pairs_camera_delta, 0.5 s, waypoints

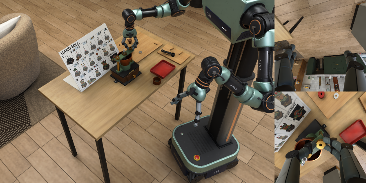R -46 -296 1893, 2 68 73, 99 -12 8, 17, tips 0 -18 145, 12 15 146, -12 17 147. L 209 91 1243, -36 79 49, 53 61 -59, 126, tips 0 75 145, 12 -74 147, -12 -74 147. Base. Camera 1382, -2 -69 -73

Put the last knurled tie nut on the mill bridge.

R: position x=+2 y=+0 z=+0 rotation rx=+1.1 ry=+41.4 rz=+44.2 grip=-15 thumb thumb_x=+0 thumb_y=+12 thumb_z=-5 index index_x=+0 index_y=-8 index_z=-3 middle middle_x=+0 middle_y=-10 middle_z=-3 | L: position x=+0 y=+0 z=+0 rotation rx=+0.1 ry=+0.0 rz=+0.0 | base forward=+0 left=+0 turn_left=+0.0
